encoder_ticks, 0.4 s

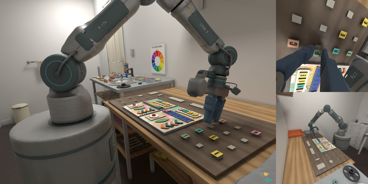R joints 7 44 95 -8 56 -109, 551 -89 49, -26 -8 -96, -92 -29 27, 24. Torso joints 136. Camera 186 -606 319, 17 96 -23, 98 -19 -7
2124,2546,3131,1958,2681,811,24,136

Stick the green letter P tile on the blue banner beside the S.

2042,2453,3262,1991,2622,873,20,136
